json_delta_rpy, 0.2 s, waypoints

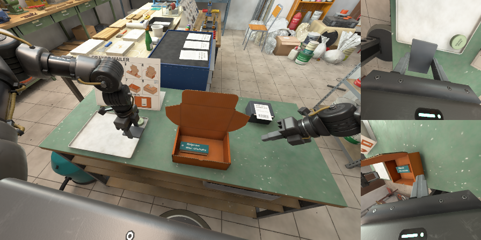R 484 -251 169, 11 57 -81, 4 -82 -57, 0. L 442 304 115, 0 0 -100, 100 -1 0, 54. Base. Head 12 50. Camera 126 16 632, 63 13 -77, 21 -98 0

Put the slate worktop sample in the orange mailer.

{"right": {"position": {"x": -0.5, "y": 0.1, "z": 0.0}}, "left": {"position": {"x": 10.8, "y": -71.2, "z": 13.1}, "rotation": {"roll": 0.0, "pitch": -0.1, "yaw": 3.0}, "grip": 0.41}}
